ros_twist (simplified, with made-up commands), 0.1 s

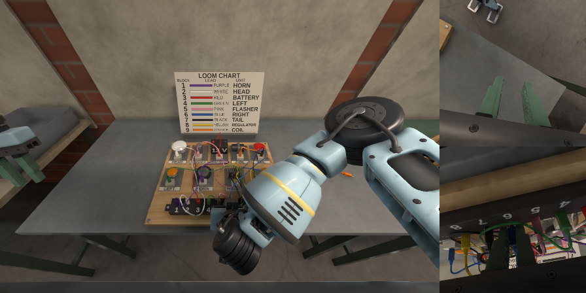R 397 -33 64, 70 0 -71, 0 100 0, 11. L 385 473 233, -27 -9 -96, -30 95 -1, 28. Base. Head 0 45. Camera 182 0 544, 71 0 -70, 0 -100 0

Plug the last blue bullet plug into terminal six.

right_twist: {linear: {x: 0.009, y: 0.000, z: 0.020}, angular: {x: 0.00, y: 0.00, z: 0.00}}
right_gripper: {position: 0.000}
left_twist: {linear: {x: 0.000, y: 0.000, z: 0.000}, angular: {x: 0.00, y: 0.00, z: 0.00}}
left_gripper: {position: 0.028}
cmd_vel: {linear: {x: 0.000, y: 0.000}, angular: {z: 0.00}}
head: {pan: 0.00, tilt: 0.00}
